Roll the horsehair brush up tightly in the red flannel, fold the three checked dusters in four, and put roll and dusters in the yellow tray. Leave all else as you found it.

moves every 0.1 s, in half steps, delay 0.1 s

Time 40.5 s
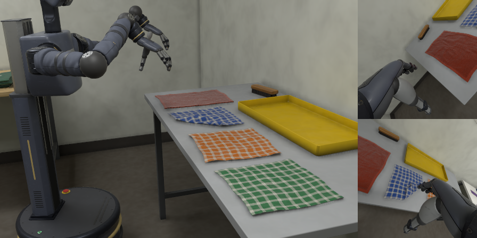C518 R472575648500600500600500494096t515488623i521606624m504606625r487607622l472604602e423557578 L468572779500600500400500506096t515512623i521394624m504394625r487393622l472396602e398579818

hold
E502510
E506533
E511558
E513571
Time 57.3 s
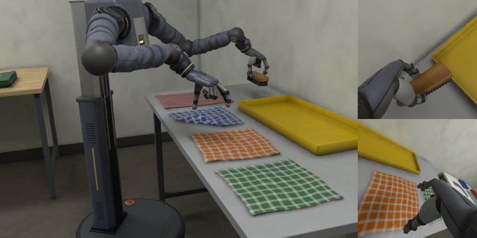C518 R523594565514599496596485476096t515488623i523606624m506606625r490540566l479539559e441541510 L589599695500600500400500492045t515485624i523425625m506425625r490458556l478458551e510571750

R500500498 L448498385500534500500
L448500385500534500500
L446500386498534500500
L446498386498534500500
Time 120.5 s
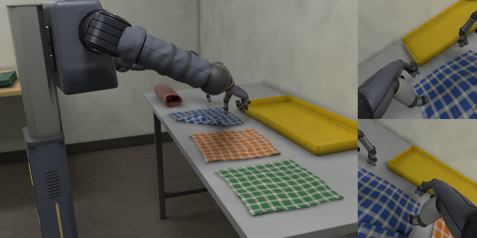C518 R553619627494598521593498536060t515510624i523584626m506584625r490540566l478539560e522563527 L541619673506598479401502484060t515490625i524416625m506416625r490460567l478461560e435571672

R500526500e496504503 L498526508
R500538500t500505500i500496500m500495500 L497538510i500505500m500505500
R500540500t500504500i500495500m500495500 L497540510t500496500i500505500m500505500
R498536499t500504500i500495500m500495500 L496536507t500496500i500505500m500505500
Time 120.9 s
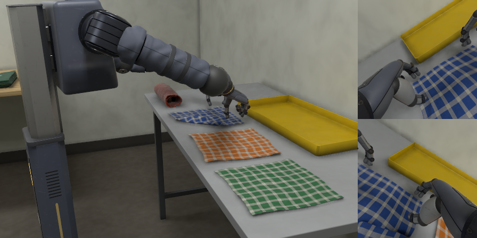C518 R554626626494598521593498536049t515515624i523579626m506578625r490540566l478539560e521565528 L540626675506598479401502484049t515485625i524422625m506422625r490460567l478461560e435573670

R498528499t500504500i500495500m500495500 L498528504t500496500i500505500m500505500
R500518500t500504500i500494500m500495500 L500518500t500496500i500505500m500505500
R500508500t500504500i500494500m500495500 Lt500496500i500505500m500505500
Rt500504500i500494500m500495500 Lt500495500i500505500m500505500
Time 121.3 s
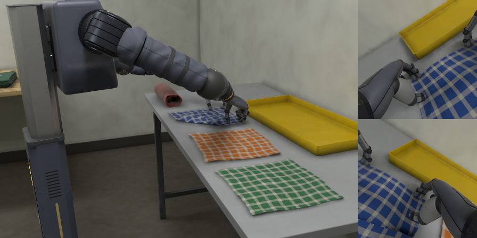C518 R553629627494598521593498536037t515520624i523572626m506572625r490540566l478539560e519567529 L540629675506598479401503484038t515481625i524428625m506428625r490460567l478461560e436574669

R497504501500500500500t500504500i500494500m500495500 Lt500495500i500505500m500504500
Rt500504500i500494500m500495500 L500504500t499495500i500505500m500504500
R500504500t500504500i500494500 L498504499t499495500i500505500m500504501
R500504500t500504500i500494500m500496501 Lt499494500i500505500m500504501
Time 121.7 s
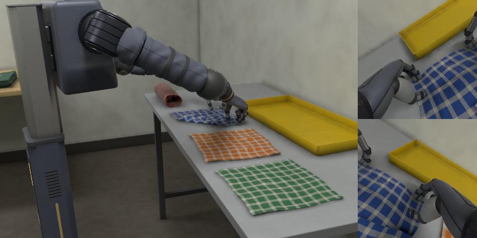C518 R553629627495598521593497536025t515525624i523564626m506566625r490540566l478539560e519567529 L540629675506598479401503484026t515475625i524435625m506433625r490460567l478461560e436574669

Rt500505500i500494500m500496501 Lt500494499i500505500m500504500
Rt500505500i500494500m500496501 L500506500t500494500i500505500m500505500
Rt500505500i500493499m500495500 Lt500495500i500505500m500505500
Rt500505500i500493499m500495500 L498504499t500496500i500505500m500504500
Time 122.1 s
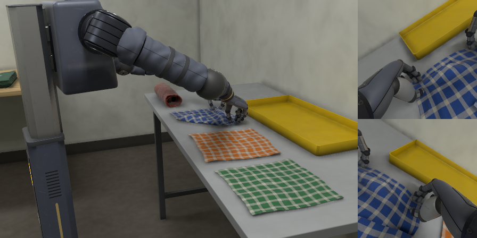C518 R553629627495598522593497536013t515530625i524556625m506560625r490540566l478539560e519567529 L540629675506598479401503484013t515468625i524441626m506439625r490460567l478461560e436574669

Rt500505500i500494500m500495500 Lt500495500i500505500m500504501
R499504502t500505500i500496500m500496500 Lt500495500i500506500m500504501
Rt500505500i500495500m500496501 Lt500494500i500506500m500504501
Rt499505500i500495499m500496501 L498506499t500493499i500507499m500505500
